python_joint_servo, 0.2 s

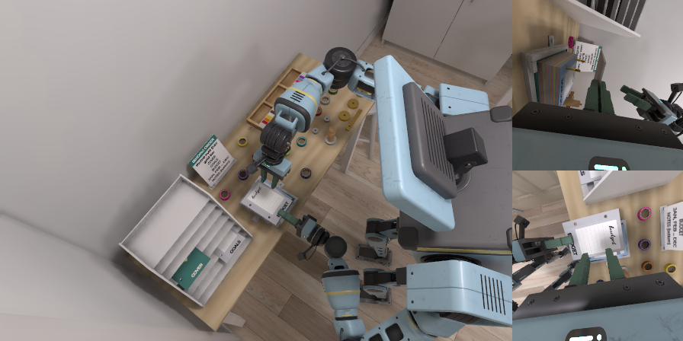R joints 126 24 -94 91 -82 75 2, 545 -41 214, 11 23 -97, 91 -42 0, 30. L joints 55 33 -73 120 131 51 -5, 494 28 117, 90 -43 1, 0 2 100, 2. Torso joints 413. Base. Camera 417 404 1224, 16 -42 -89, -98 -18 -9
right.servo_j([2.191, 0.418, -1.649, 1.591, -1.428, 1.301, 0.032])
right.gripper.move(0.030)
left.servo_j([0.961, 0.580, -1.272, 2.086, 2.280, 0.884, -0.086])
left.gripper.move(0.002)
torso.move(0.413)
base.move(0.000, 0.000, 0.000)

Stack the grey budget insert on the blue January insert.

left.servo_j([0.954, 0.474, -1.291, 1.976, 2.231, 0.881, -0.070])
left.gripper.move(0.003)
